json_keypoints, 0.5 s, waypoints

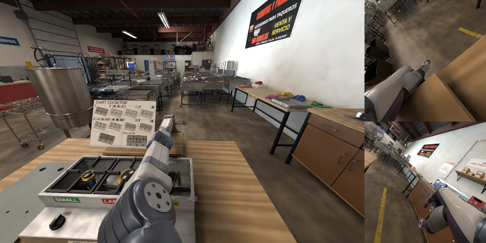R 576 -277 937, 46 34 -82, 66 48 57, 17, tips 15 24 124, 15 69 125, 7 43 74, -10 40 66, -21 39 59. L 381 859 808, -5 -23 -97, -53 -82 22, 0, tips 66 -94 79, 23 -44 57, 5 -44 52, -12 -42 49, -27 -36 54. Base. Head 66 25. Camera 88 85 1369, 37 83 -43, 91 -41 0
{"right": {"points": [520.4, -317.3, 1034.9, 563.7, -285.8, 925.9, 588.3, -268.0, 947.2], "thumb": [14.8, 24.2, 123.9], "index": [15.1, 69.4, 125.3], "middle": [6.6, 43.2, 74.4], "ring": [-10.0, 40.3, 65.9], "little": [-21.1, 38.7, 59.4]}, "left": {"points": [386.4, 886.3, 925.1, 375.3, 850.9, 810.5, 386.0, 867.3, 806.2], "thumb": [66.3, -94.4, 79.4], "index": [23.0, -44.4, 56.9], "middle": [5.1, -43.7, 51.7], "ring": [-12.1, -42.2, 48.5], "little": [-27.4, -36.1, 54.2]}, "base": [0.0, 0.0, 0.000], "head": [1.150, 0.439]}

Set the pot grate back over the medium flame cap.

{"right": {"points": [520.0, -318.3, 1034.7, 563.4, -286.8, 925.8, 588.0, -269.0, 947.1], "thumb": [14.7, 24.4, 123.9], "index": [15.4, 69.8, 125.3], "middle": [6.6, 43.3, 74.6], "ring": [-10.1, 40.3, 66.1], "little": [-20.7, 38.7, 59.4]}, "left": {"points": [399.3, 908.8, 958.9, 410.2, 922.7, 839.8, 420.9, 939.0, 844.4], "thumb": [64.7, -95.2, 79.6], "index": [23.0, -47.9, 55.4], "middle": [5.0, -46.4, 52.8], "ring": [-12.5, -44.3, 46.7], "little": [-27.6, -36.6, 52.1]}}
